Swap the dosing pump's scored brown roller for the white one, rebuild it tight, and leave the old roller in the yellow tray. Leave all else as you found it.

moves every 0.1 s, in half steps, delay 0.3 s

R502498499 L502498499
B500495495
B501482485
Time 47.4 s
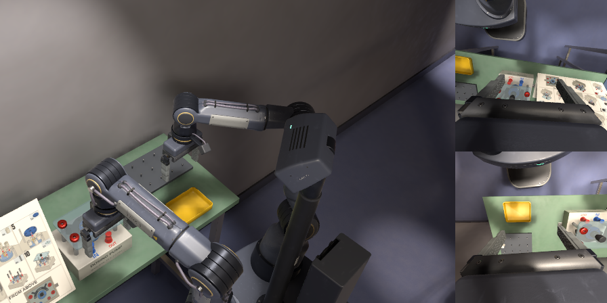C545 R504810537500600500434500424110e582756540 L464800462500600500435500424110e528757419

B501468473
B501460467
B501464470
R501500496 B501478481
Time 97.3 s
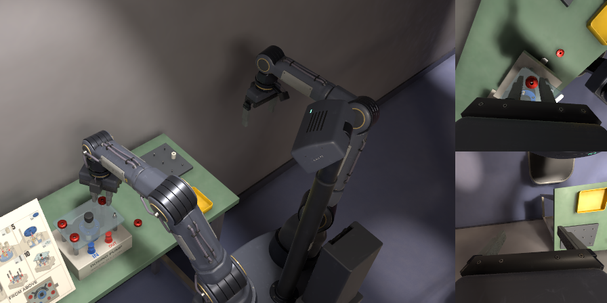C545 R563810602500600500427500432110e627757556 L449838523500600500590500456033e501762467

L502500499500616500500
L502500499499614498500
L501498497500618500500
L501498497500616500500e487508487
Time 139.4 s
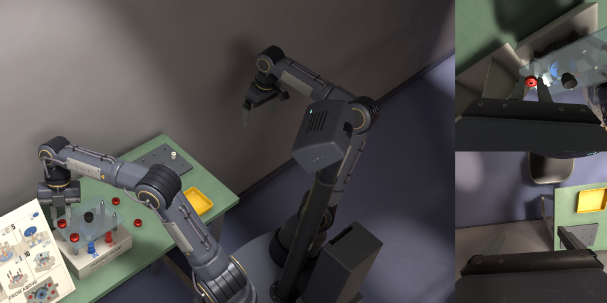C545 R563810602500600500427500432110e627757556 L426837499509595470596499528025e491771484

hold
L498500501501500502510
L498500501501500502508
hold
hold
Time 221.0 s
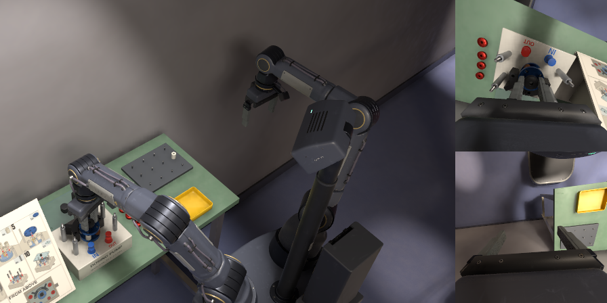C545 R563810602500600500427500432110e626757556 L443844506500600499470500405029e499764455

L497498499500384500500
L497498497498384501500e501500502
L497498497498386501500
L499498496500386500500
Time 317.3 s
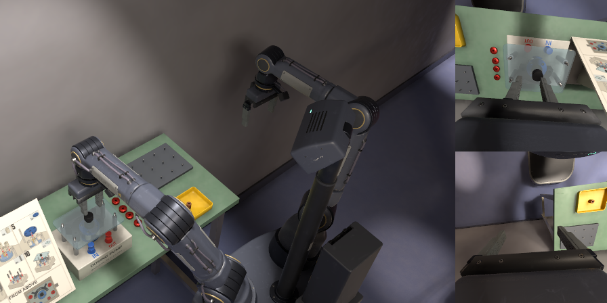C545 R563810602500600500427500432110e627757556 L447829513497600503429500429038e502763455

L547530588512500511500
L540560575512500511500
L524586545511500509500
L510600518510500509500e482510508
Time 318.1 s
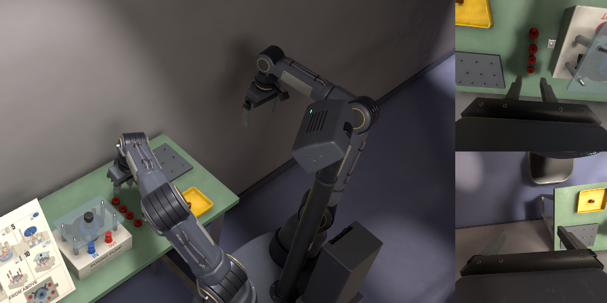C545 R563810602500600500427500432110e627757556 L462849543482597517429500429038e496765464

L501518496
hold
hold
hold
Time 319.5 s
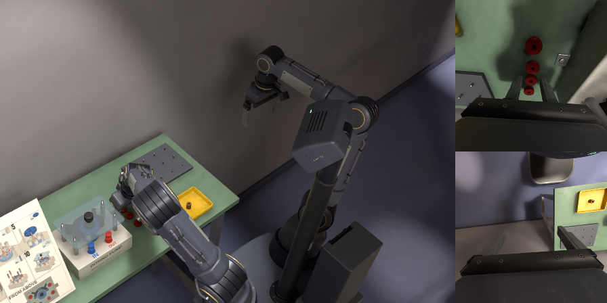C545 R563810602500600500427500432110e627757556 L462870543478595522429500429038e492768469

hold
hold
hold
hold
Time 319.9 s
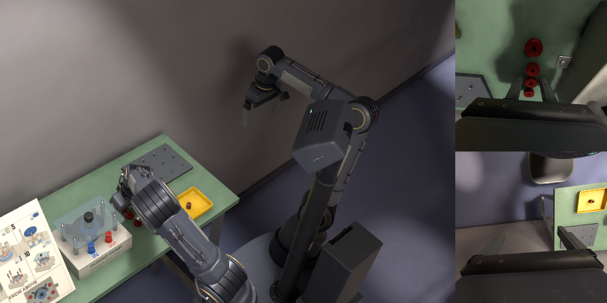C545 R563810602500600500427500432110e627757556 L462870543478595522429500429038e492768469

hold
hold
hold
L502480499
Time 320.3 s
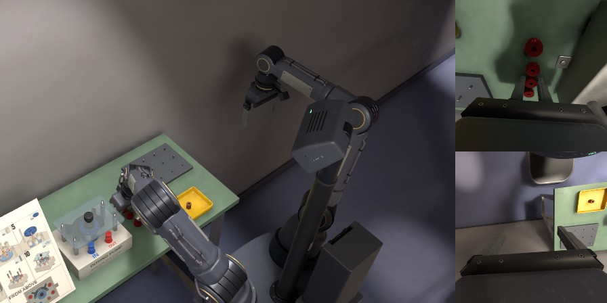C545 R563810602500600500427500432110e627757556 L462870543478595522429500429025e492768469

L502460499500496500500
L502440499500472500500
L502426499500444500500
L500404500500418500500
L499388496498402501500
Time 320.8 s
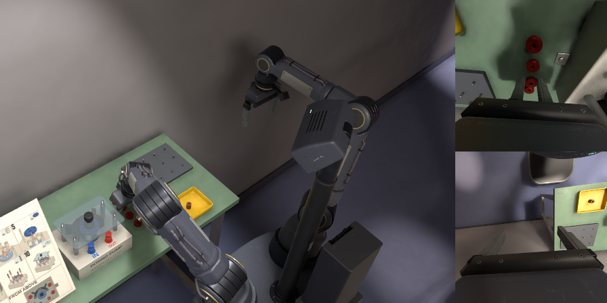C545 R563810602500600500427500432110e627757556 L462864543478595521432500426025e495766467

L491386486498398501500
L478392472500394500500e505498521
L456420445500392500500
L437454422498392501500
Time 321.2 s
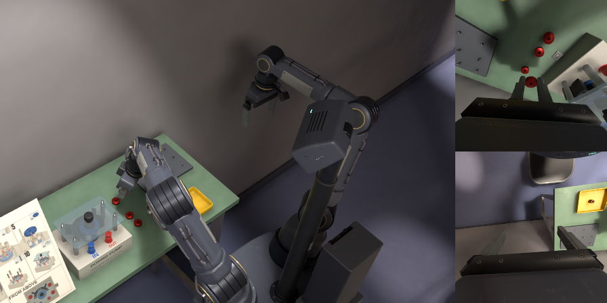C545 R563810602500600500427500432110e627757556 L462843542470595503489500401025e502762469

L427482409498394501500
L421494404498394501500
L421498404500394500500
L424500408500396500500
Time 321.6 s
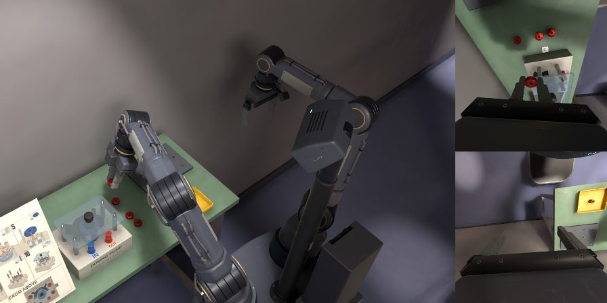C545 R563810602500600500427500432110e627757556 L451828530476595480564500423025e500763472

L429506410498402501500
L437512420498412501500
L458520445500434500500
L477524470501456502500e472522499
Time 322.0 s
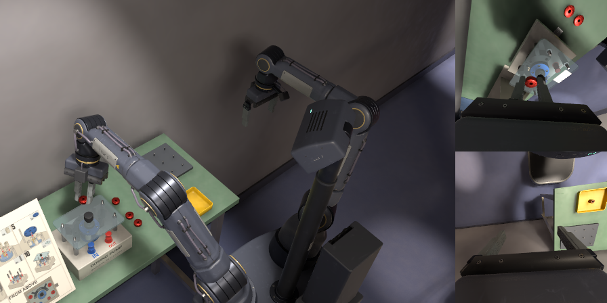C545 R563810602500600500427500432110e627757556 L434828509498595469600499492025e492768475

L492516488499478503500
hold
L502498499500500500500
hold
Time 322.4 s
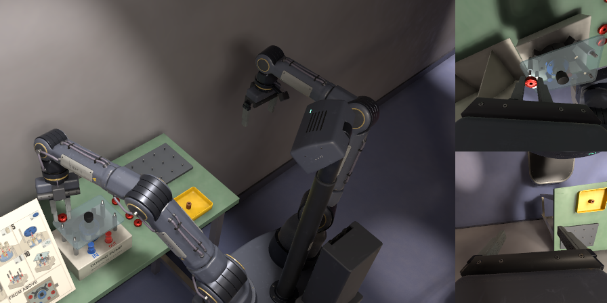C545 R563810602500600500427500432110e627757556 L425833499512595471593500537025e486773476

hold
L502506499
L503514501
L503518501
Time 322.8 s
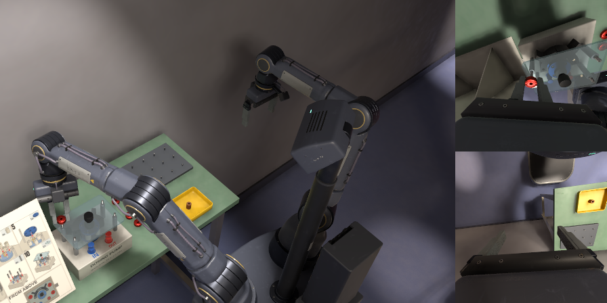C545 R563810602500600500427500432110e627757556 L425833499512595471593500537025e486773476

L502516499
L502512499
hold
hold
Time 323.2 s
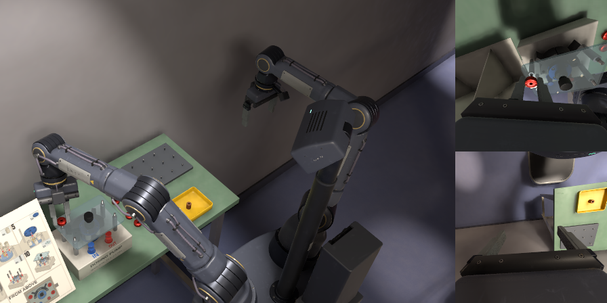C545 R563810602500600500427500432110e627757556 L425836499512595471593500537024e486773476

L500500500501548502500
L500500500503598501500
L500500500502614499500
L500500500500618500500
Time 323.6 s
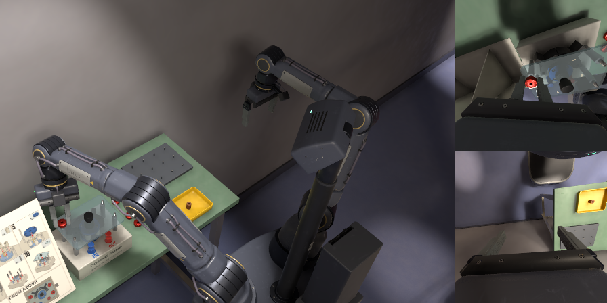C545 R563810602500600500427500432110e627757556 L426837499511595470594500533024e487772475

L500500500502616499500
L500500500502616499500
L500500500500616500500
L500500500500616500500
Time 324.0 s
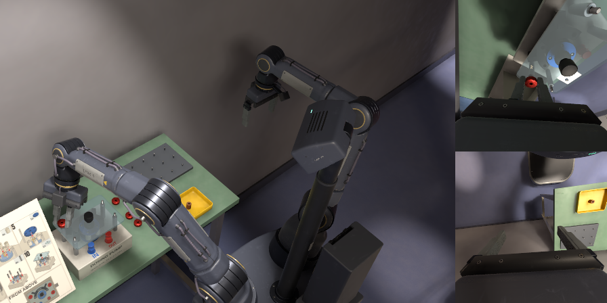C545 R563810602500600500427500432110e626757556 L425837499484595473587500450025e496765465

L500500500500610500500
L500500500500602500500
L500500500500602500500
L500500500500600500500e502504474
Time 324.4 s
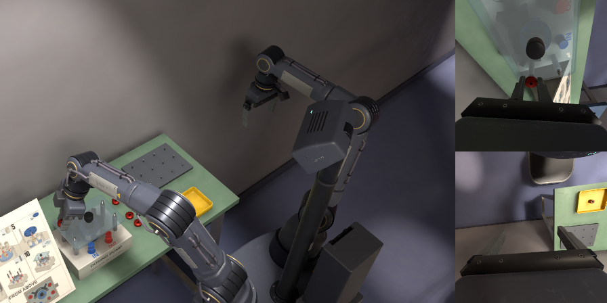C545 R563810602500600500427500432110e626757556 L425837499470595495518500402025e504762454

L500500500500582500500
L500498500500540500500
hold
hold
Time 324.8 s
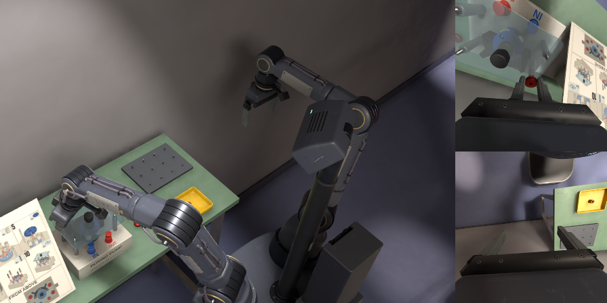C545 R563810602500600500427500432110e626757556 L425837499475595517445500416025e505762449

L500498500501500502510
L500498500501500502508
hold
L502500499
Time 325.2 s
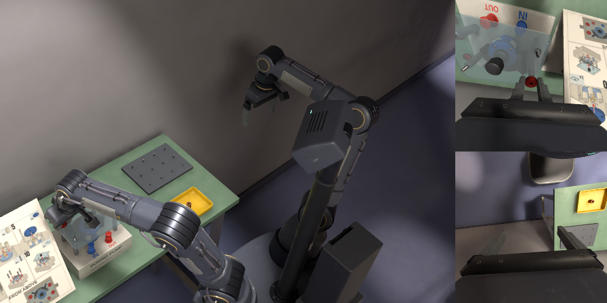C545 R563810602500600500427500432110e626757556 L425837499477595520437500422025e505762449

L504498499500494500500
L503498497499462498500e505494513
L501498497499422498500e507492527
L503498501500404500500
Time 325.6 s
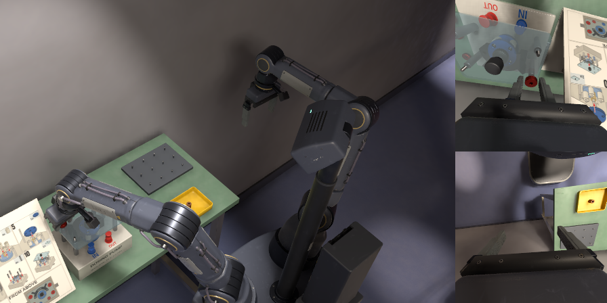C545 R563810602500600500427500432110e626757556 L425837499476595520437500423033e505762449

L502498499498400501500
L501500497498396501500
L501500497500390500500
L502498499500384500500
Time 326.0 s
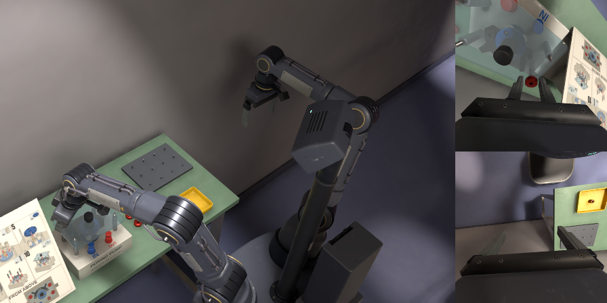C545 R563810602500600500427500432110e626757556 L425837499470595507479500402033e506761453

L502498499500384500500
L502498499500384500500
L501498497500384500500
L502498499500384500500
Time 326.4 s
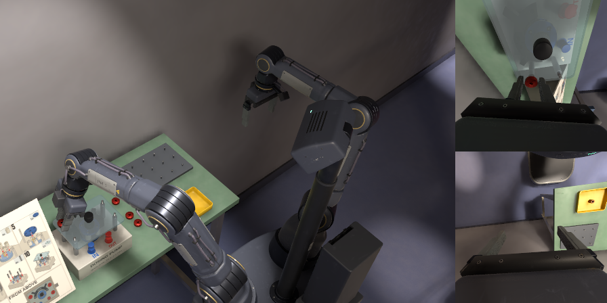C545 R563810602500600500427500432110e627757556 L425837499478595479567499426033e498764466

L502498499498386501500
L502500499498402501468
L502500499500448500500
hold
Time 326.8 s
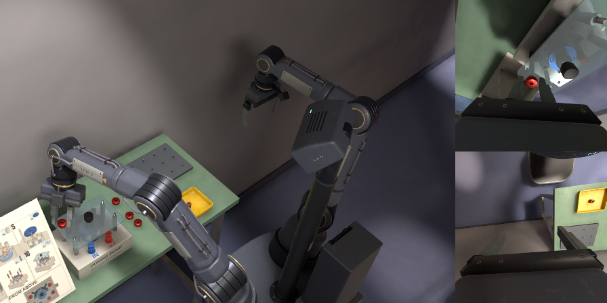C545 R563810602500600500427500432110e627757556 L425837499498595469600499493033e492769475

hold
hold
hold
L501498497501518502500
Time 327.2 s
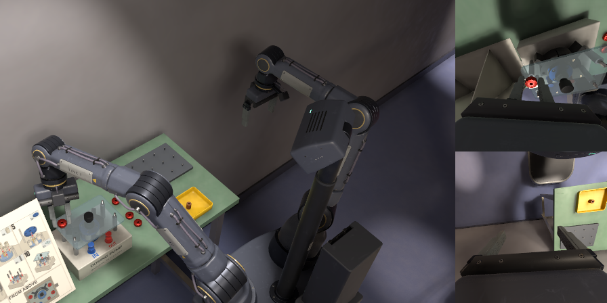C545 R563810602500600500427500432110e627757556 L425837499512595471593499538025e488773480

L501500497501564502500
L501500497501600502500
L501500497500614500500
L501500497500614500500
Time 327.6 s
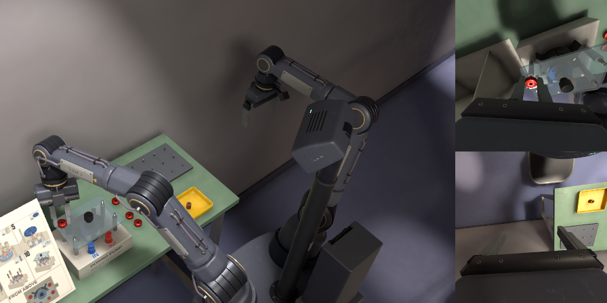C545 R563810602500600500427500432110e627757556 L425837499509595470597499526025e490771478

L499500498500614500500
L499500498500616500500
L499500498500616500500
L499500498500612500500
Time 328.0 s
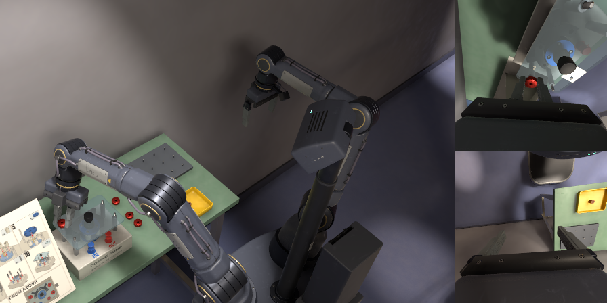C545 R563810602500600500427500432110e627757556 L426837499483595474583500444025e498764467

L499500498500608500500
L499500498500600500500
L499500498500600500500
L500498500500598500500
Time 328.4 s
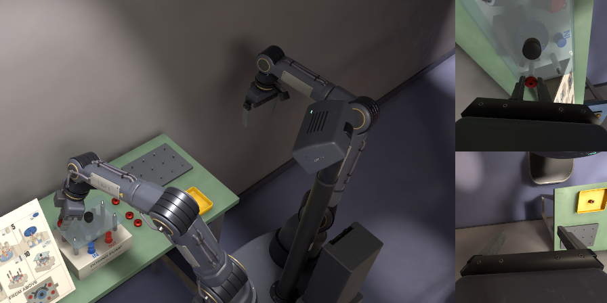C545 R563810602500600500427500432110e626757556 L426837499469595496511500401025e505761455

L500498500500570500500
L500498500500532500500
hold
hold
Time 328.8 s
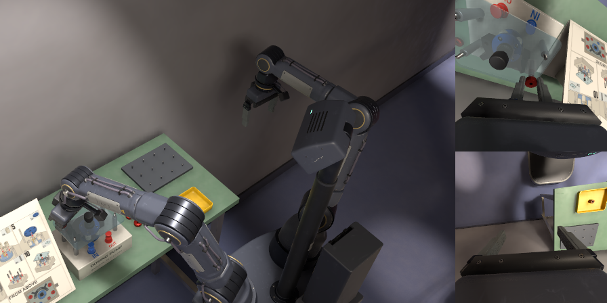C545 R563810602500600500427500432110e626757556 L426837499475595518443500418025e506761451

L500498500500498500510
L500498500500498500508
hold
hold
hold
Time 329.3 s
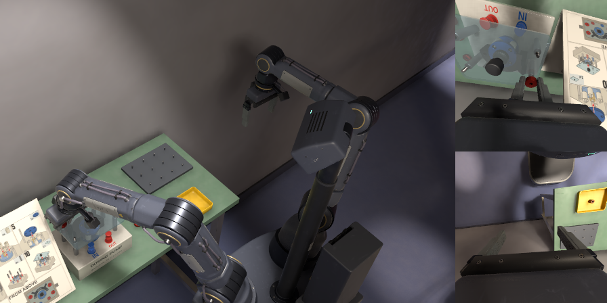C545 R563810602500600500427500432110e626757556 L426837499476595519437500423025e506761451

hold
L502498499
L502498499500474500500
L502500499500432500500e508494518
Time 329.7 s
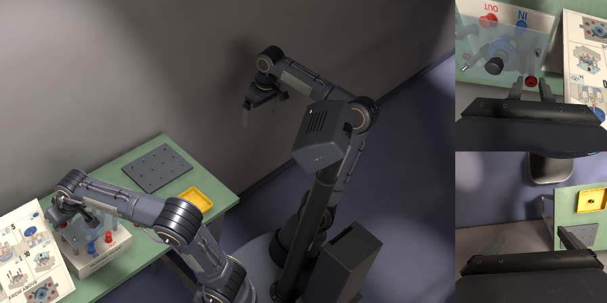C545 R563810602500600500427500432110e626757556 L425837499476595519437500422033e506761452

L502500499500406500500
L503498501500396500500
L501498497500392500500
L501498497500390500500
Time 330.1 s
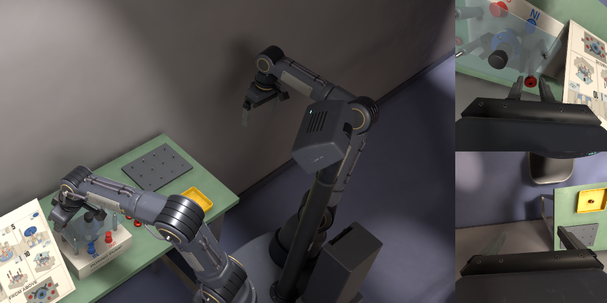C545 R563810602500600500427500432110e626757556 L425837499471595508474500403033e507760455

L502498499500386500500e474508566
L502500499500382500500
L502500499500384500500
L501500497500386500500
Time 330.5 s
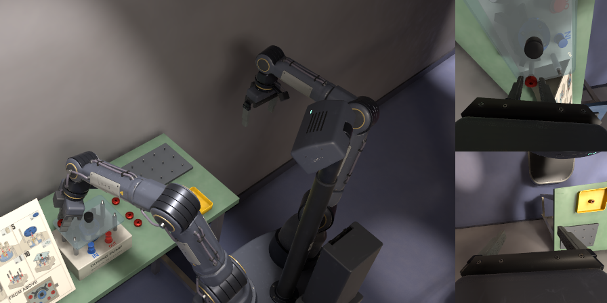C545 R563810602500600500427500432110e626757556 L425837499475595483555500416033e503762465

L502498499500386500500
L502498499498384501500
L502500499498394501468
L501500497500438500500
